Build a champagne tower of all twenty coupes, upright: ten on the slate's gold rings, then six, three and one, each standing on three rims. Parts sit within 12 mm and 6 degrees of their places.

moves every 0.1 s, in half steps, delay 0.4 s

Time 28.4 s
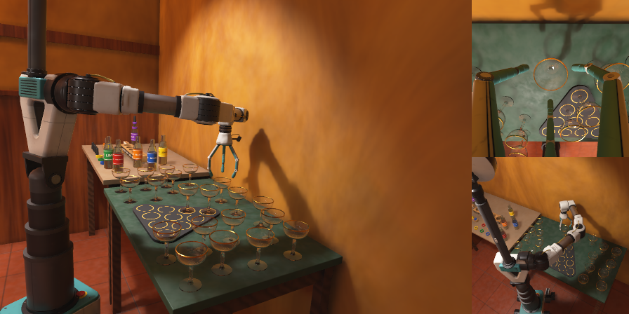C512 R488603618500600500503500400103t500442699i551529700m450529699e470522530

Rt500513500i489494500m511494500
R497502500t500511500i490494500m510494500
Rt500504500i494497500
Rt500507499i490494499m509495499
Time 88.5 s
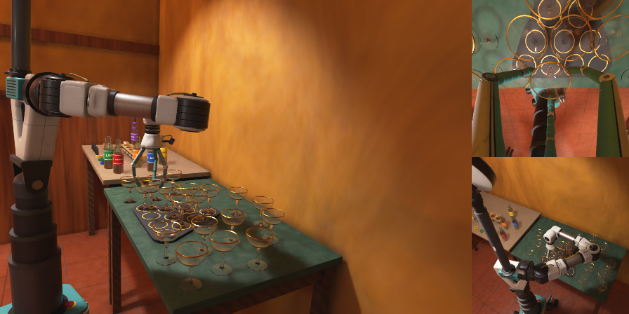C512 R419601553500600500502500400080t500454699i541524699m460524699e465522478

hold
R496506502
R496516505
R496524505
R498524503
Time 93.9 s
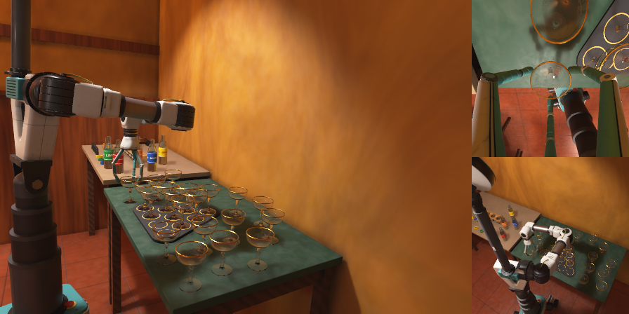C512 R383611597500600500502500400083t500452699i542525699m459524699e447529537

R497486500
R498470499
R502440494
R508412486
R514386476
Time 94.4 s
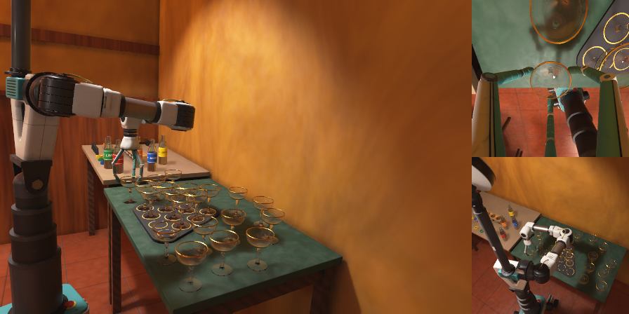C512 R383611597500600500502500400082t500453699i542524699m460524699e447529537

R519368469
R524364463
R526368462
R528382458
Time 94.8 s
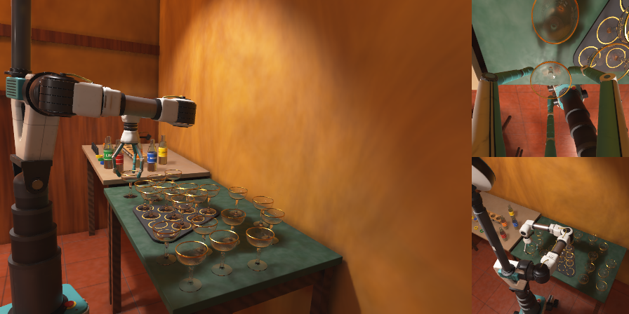C512 R384600596500600500502500400082t500453699i542524699m460524699e449523536

R530396452498498499500
R538412443
R545424434
R553438424
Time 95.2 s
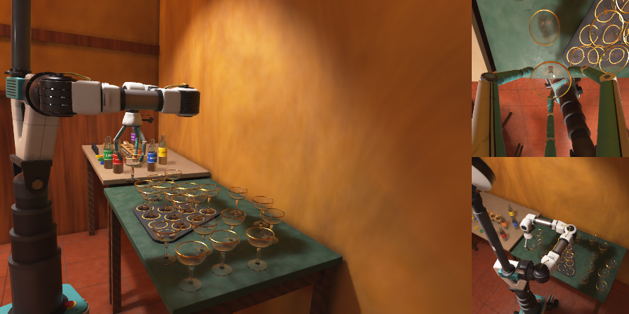C512 R388579590500600501502501400082t500453699i542524699m460524699e453513530

R560452415
R568466406e539490375
R574478398
R579492389
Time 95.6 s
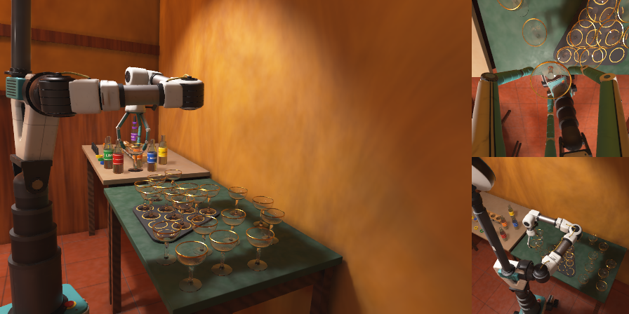C512 R395567580500600500502500400082t500453699i542524699m460524699e458507519

R581502386
R581510383
R581518386
R575526393
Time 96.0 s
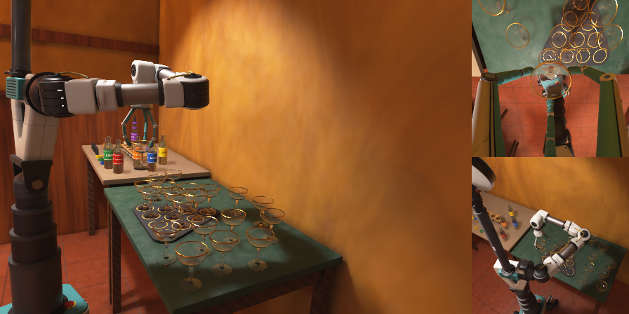C512 R407563565500600500502500400082t500453699i542524699m460524699e463506498

R567536403
R556548417
R546560432
R532574451
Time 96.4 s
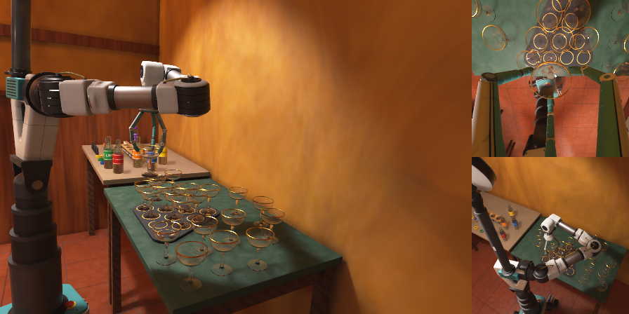C512 R421565547500600500502500400082t500453699i542524699m460524699e465510472

R519586469e480520435
R510602485
R502616494
R498614499
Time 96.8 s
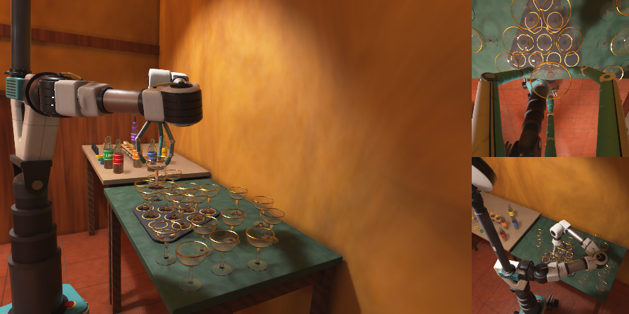C512 R429575535500600500502500400082t500453699i542524699m460524699e461515454

R497602498
R497574498
R496550499
R497526500
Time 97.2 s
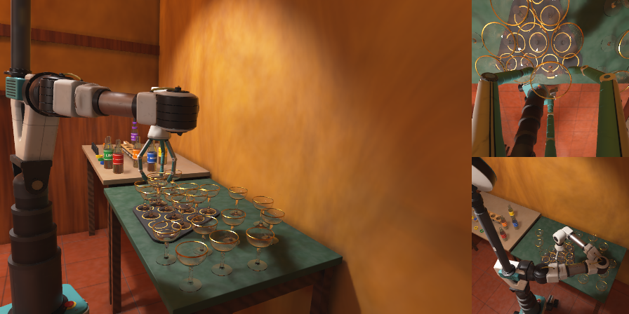C512 R431592533500600500502500400082t500453699i542524699m460524699e459519450

hold
R497502500
hold
hold
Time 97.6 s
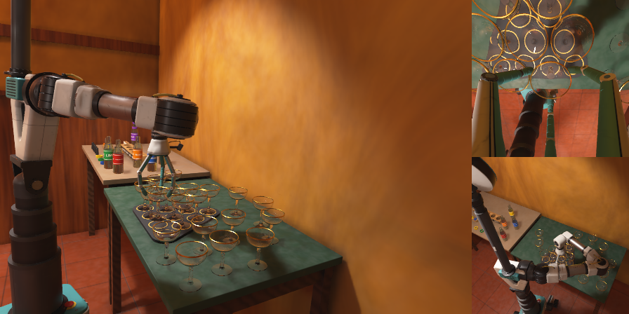C512 R431603533500600500502500400082t500453699i542524699m460524699e459522450

hold
R496506502
R495514503
R496522505
R498524503
R496520502
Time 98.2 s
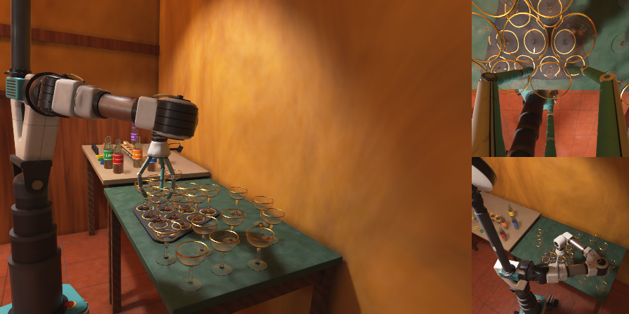C512 R431603533500600500502500400082t500453699i542524699m460524699e459523450

R497516500
hold
R497504500
Ri486490498
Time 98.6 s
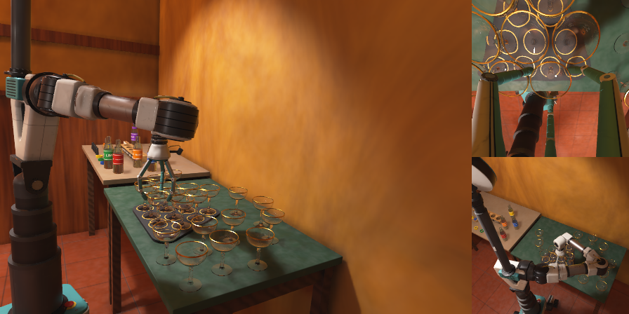C512 R431607533500600500502500400082t500453699i542524699m460524699e459524451

hold
hold
Rt500505500i493495500m507495500
R497500500t500501500i500501500m500500501
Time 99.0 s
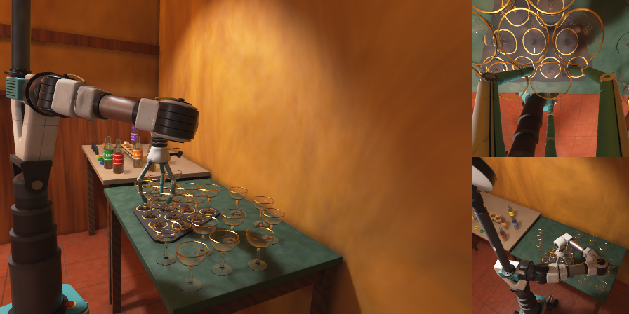C512 R430608533500600500502500400081t500454699i542524699m460524699e459524451

R497498500t500499500i501501500m499500500
Rt500498500i501501500m499501500
Rt500497500i501501500m498501499
R498494499t500497500i502501500m498501500
R498484499t500496500i503502500m497502500
R498470499i502501500
R506450492i501500500m498501500
R517432482t500498500i501500500m497501500
R540428463t500494500i505502500m494502500
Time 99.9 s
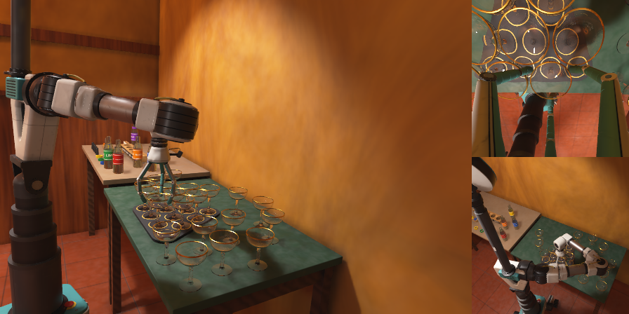C512 R431608533500600500502500400090t500449699i545526699m456526699e459524451

R562434442m495502500
R584450424
R598466409i501501500
R609480402
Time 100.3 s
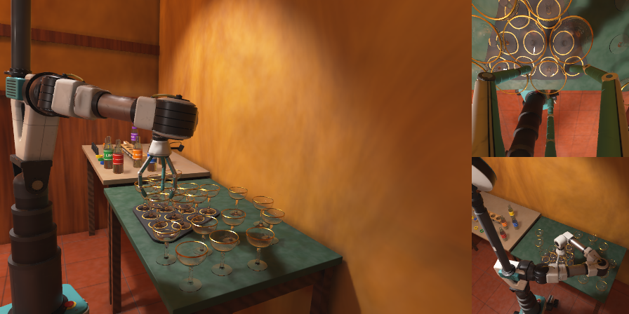C512 R433599531500600500503500400096t500445699i547527699m453528699e458521446

R611490399
R612498398
R611504399501500498500
R606508403e448492440
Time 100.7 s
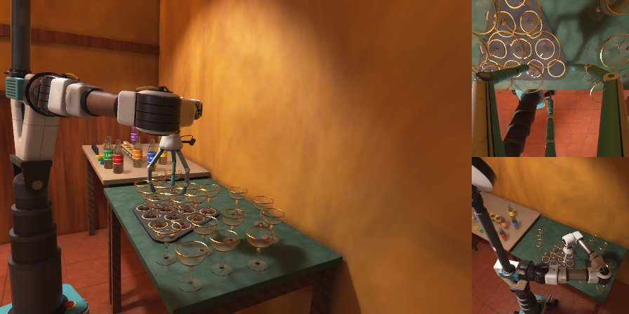C512 R448593518500600500502500400103t500442699i550529699m450529699e449517430

R598512409e458496453
R581524424
R562532442
R537536463
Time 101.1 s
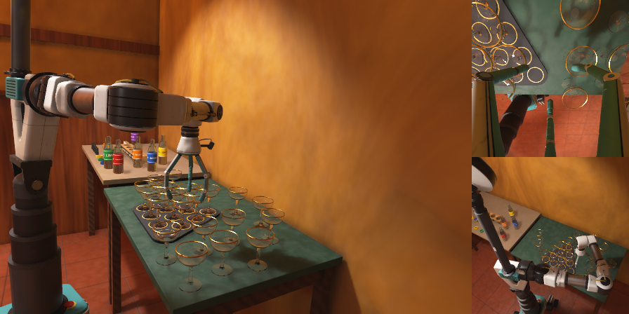C512 R466594502500600500502500400103t500442699i550529699m450529699e440515417

R518532481
R505520494
R501510498
hold
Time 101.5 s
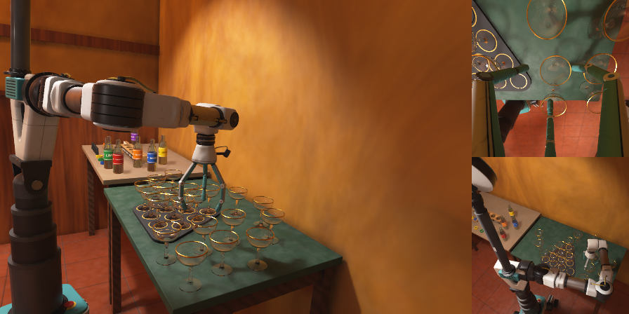C512 R478598492500600501502501400103t500442699i550529699m450529699e436514413

hold
hold
hold
hold
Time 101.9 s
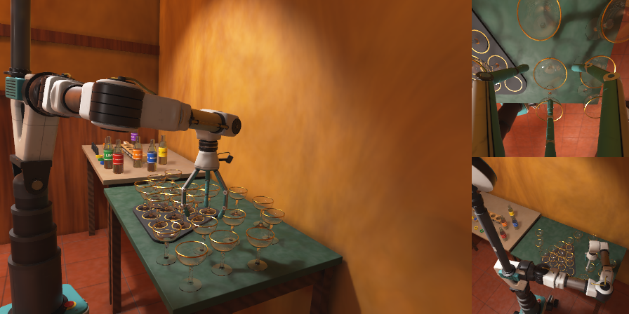C512 R479601491500600500502500400103t500442699i550529699m450529699e436514413

hold
R494496501
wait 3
R497508500
R497520500
R497538500
R497548500
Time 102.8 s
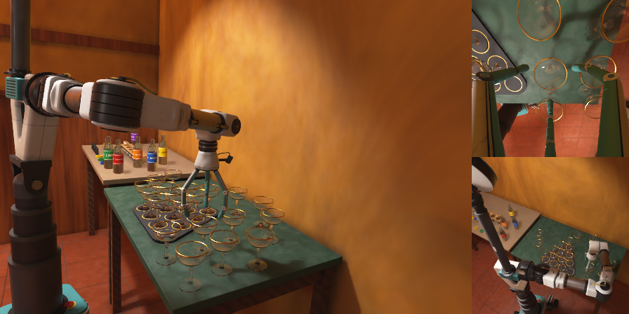C512 R479601491500600500502500400103t500442699i550529699m450529699e436514413

R497544500500502500500
R497532500t500504500i497499500m503499500
R497518500t500509500i493496500m508496500
R497508500t500513500i489494500m511494500
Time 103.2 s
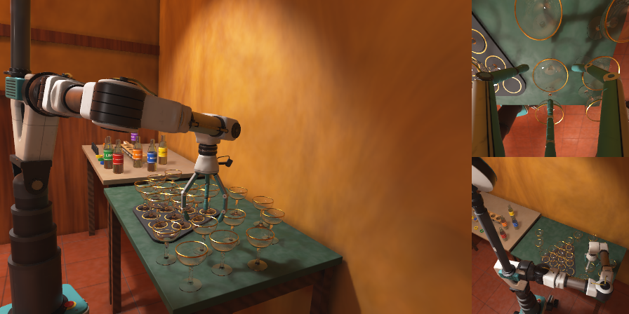C512 R479606491500600500502500400103t500442699i550529699m450529699e437515414

Rt500511500i490494500m510494500
Rt500505500i494496500
Rt500508500i490493499m510494499
R497498500t500513499i484490498m515491498
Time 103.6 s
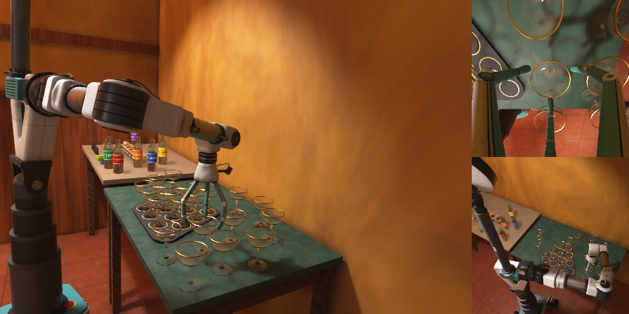C512 R479611491500600500502500400088t500450699i544526699m457525699e437515415

hold
hold
R497486500m515491498
R496472502
R487448507
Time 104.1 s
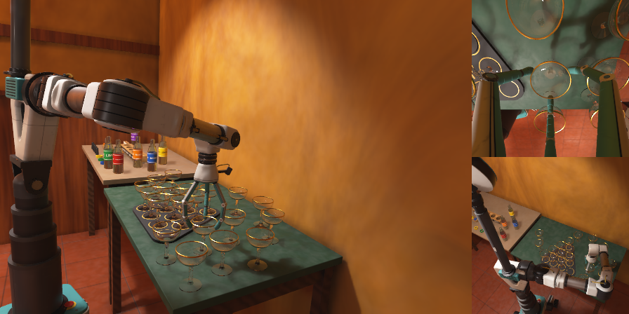C512 R479611491500600500502500400081t500454699i541524699m460524699e437515415

R473430514
R449424528
R427430544
R403442558
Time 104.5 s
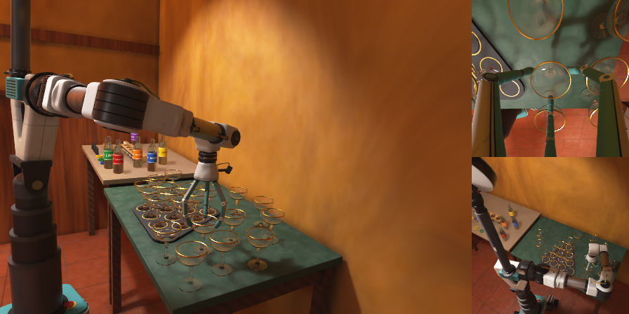C512 R478608491500600500502500400080t500454699i541524700m460524699e437515414

R388454567
R380464570
R381474569
R394490562
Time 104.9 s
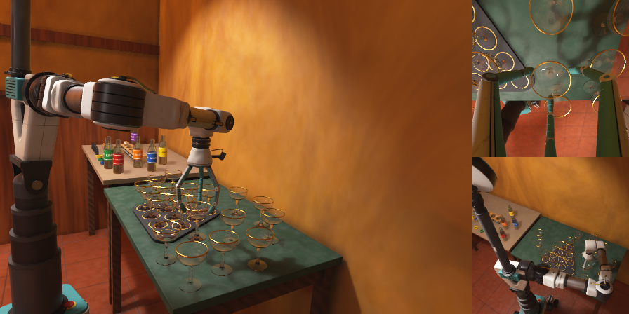C512 R469597497500600500502500400080t500454699i541524700m460524699e437514414

R410506551
R434530537
R457548525
R477550513
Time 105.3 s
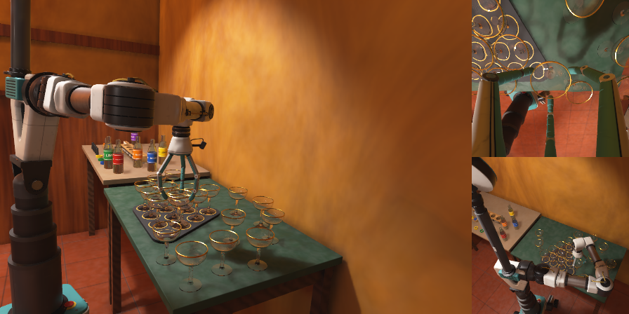C512 R451593508501600500502500400080t500454699i541524700m460523699e442515420

R489540504
R494522501
hold
R497502500i486489498m515492498
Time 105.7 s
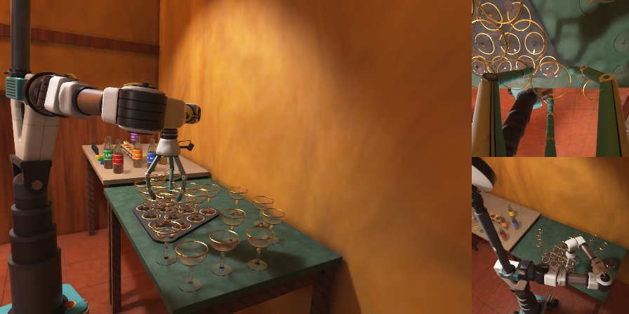C512 R443599513500600500501500400080t500454699i541524700m460524699e446517425

hold
hold
hold
R496506502
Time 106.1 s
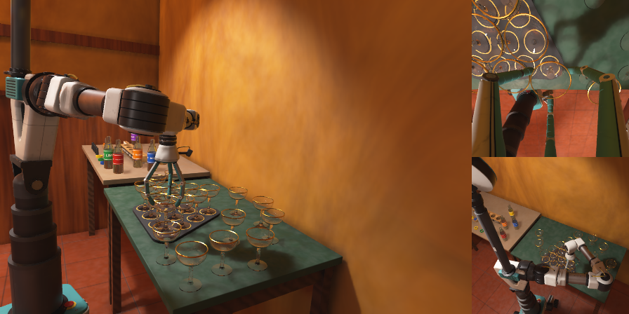C512 R442603513500600500502500400080t500454699i541524700m460524699e446517425

R496516502
R498524503
R499524502i484490498m514491498
R497520500
R497516500
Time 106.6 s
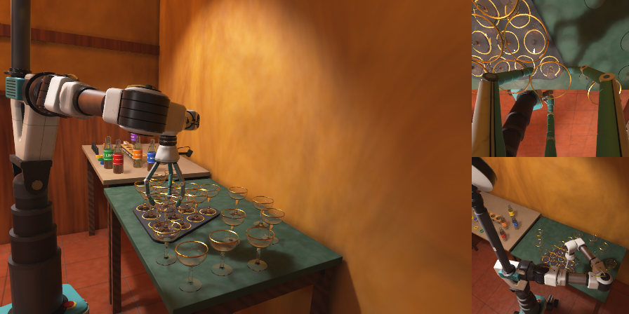C512 R442603513500600500502500400080t500454699i541524700m460524700e446518425

hold
hold
hold
Rt500509499i489493499m511493499
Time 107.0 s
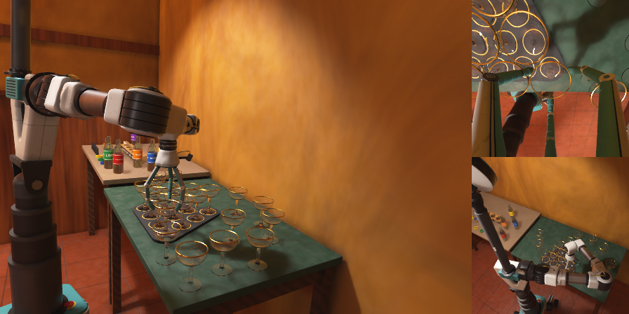C512 R443607513500600500502500400080t500454699i541524700m460524700e447518426

Rt500503500i496498500m504498500
R497498500t500499500i501500500m499500500
Rt500499500i501500500m499501500
R497496500t500498500i502501500m498501500
R497494500t500498500i502501500m498501500
R497484500t500495500i504502500m496502500
R498472503i503501500
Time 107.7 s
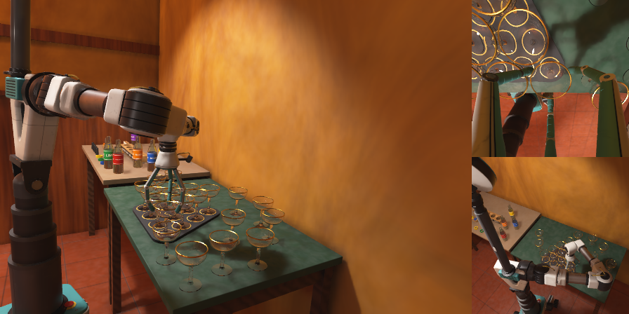C512 R443608513500600500502500400084t500452699i543525700m458525700e447518426

R502452507
R510436516t500497500i501501500m498501500
R530432537t500494500i505503500m495502500
R552434557m495502500e533500549
R571450577e543500571
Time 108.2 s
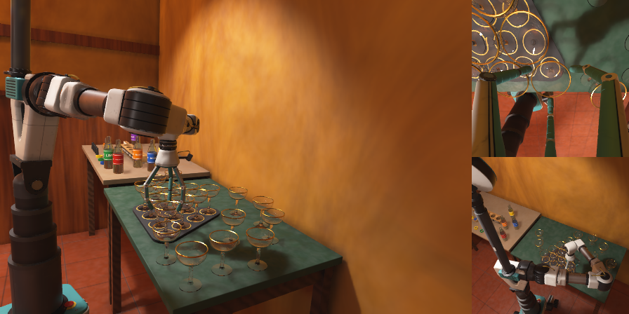C512 R443605514500600501502501400092t500448699i546527700m455527700e447518426

R584462593
R591476601
R596486605
R597492606
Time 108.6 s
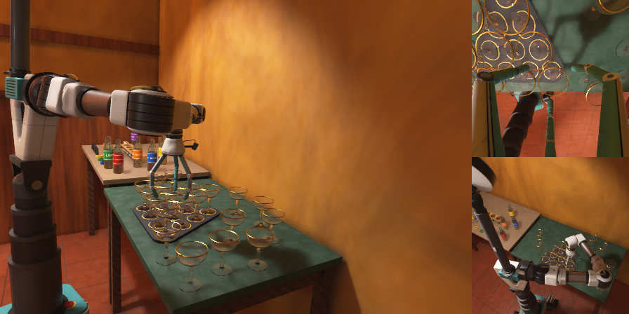C512 R450595521500600500502500400103t500442699i550529700m450529700e451518432

R597498606e538506610
R596500607e532504610
R596502607e527502611
R597500606
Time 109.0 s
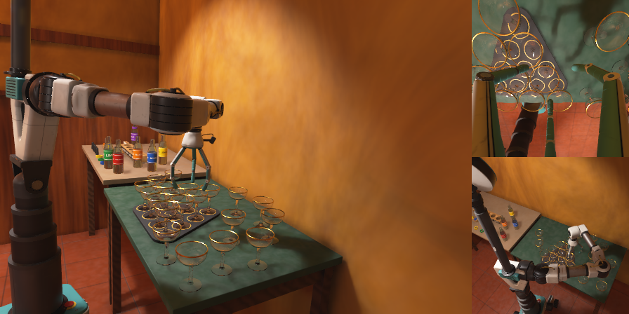C512 R465592537499600500502500400103t500442699i551529700m450529700e459519449

R597504606
R597504606
R596506605
R589508597
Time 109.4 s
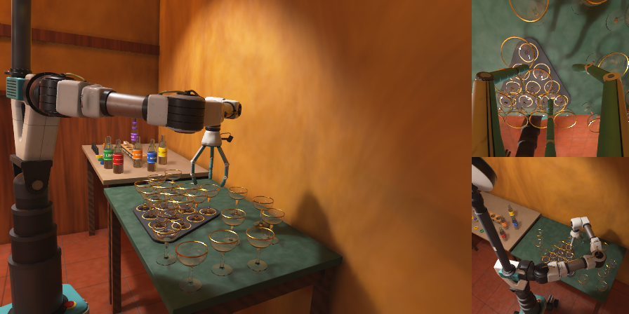C512 R481593554499600500502500400103t500442699i551529700m450529700e464520467

R579512586
R563522571
R549532554
R528536532
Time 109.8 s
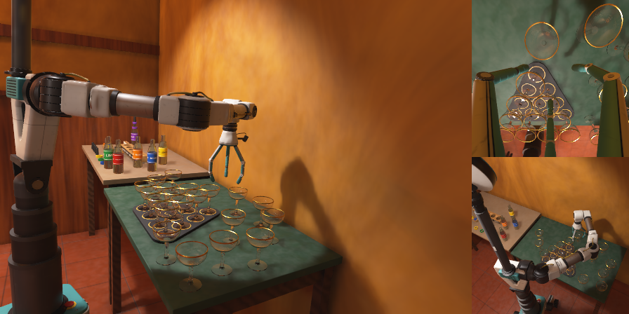C512 R497594571499600500502500400103t500442699i551529700m450529700e465521487

R513532516
hold
R500508500
hold
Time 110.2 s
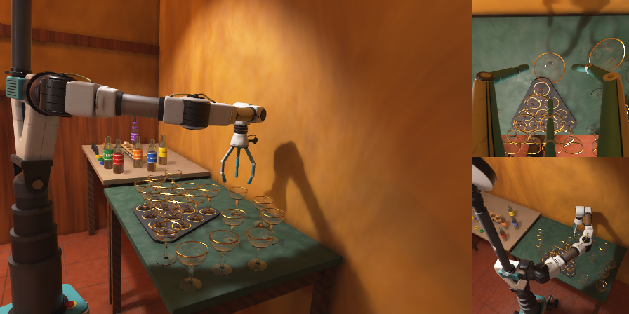C512 R506599581499600500502500400103t500442699i551529700m450529700e463522502

hold
hold
hold
hold
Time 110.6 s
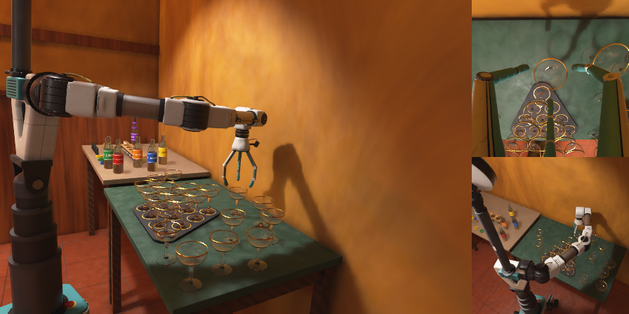C512 R507601581500600500502500400103t500442699i551529700m450529700e463524503

hold
R496496499
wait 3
R497506498
R497520498500498500500
R496538499
R496548499
R496544499
R497532500t500503500i498499500m502499500
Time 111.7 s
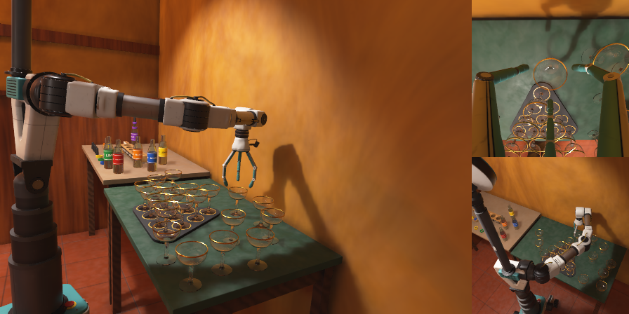C512 R507602581500600500502500400103t500442699i551529700m450529700e463524503

R497518500t500509500i493496500m507496500
R497508500t500512500i490494500m510494500
Rt500511500i490494500m510494500
Rt500503500i496498500m504498500
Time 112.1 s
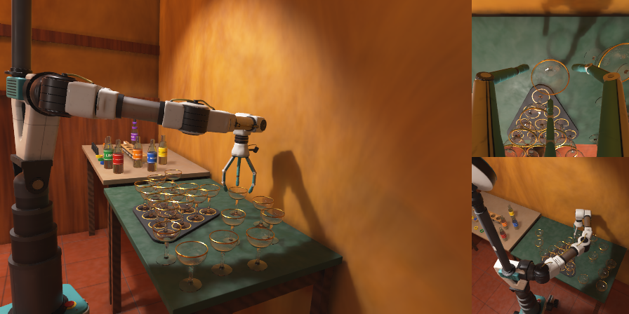C512 R507609581500600500502500400103t500442699i551529700m450529700e462527503

Rt500506499i493496499m507496499
Rt500511499i487492498m513493498
Rt500512499i485491498m514492498
Rt500511499
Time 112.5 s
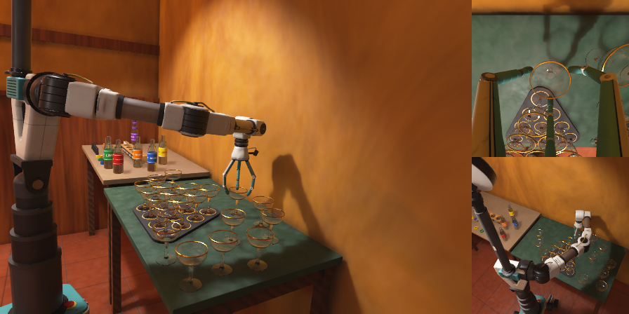C512 R507611581500600500502500400081t500453699i541524700m459523700e462528504

R496494499
R496486499i486491498
R496470499m513491498
R494444498
R490416497
R485388496
R479370494
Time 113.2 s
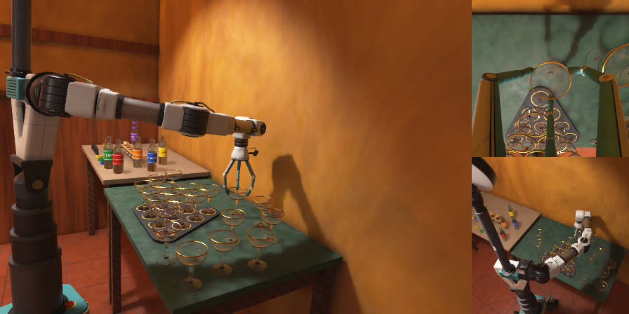C512 R507611581500600500503500400079t500455699i540524699m461523699e462528503

R475364493
R471368492
R463382488
R453394485499500502500
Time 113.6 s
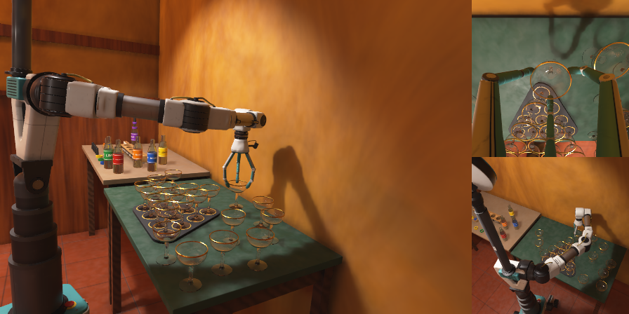C512 R506598581500600500502500400079t500455699i540524699m461523699e463521501

R439410480
R428424475
R410442469e504480450
R392456462
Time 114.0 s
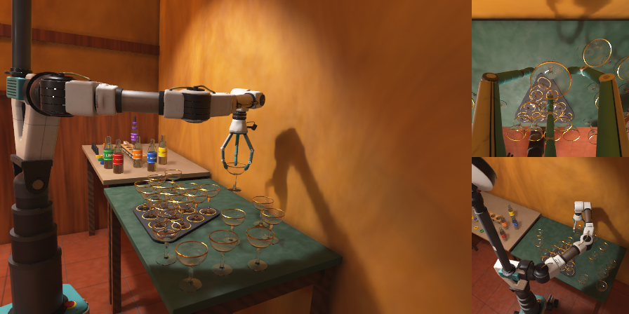C512 R501578579501600500502500400079t500455699i540524699m461523699e464513497

R379470459
R374482459i486490498m514492498
R386498463
R405514468
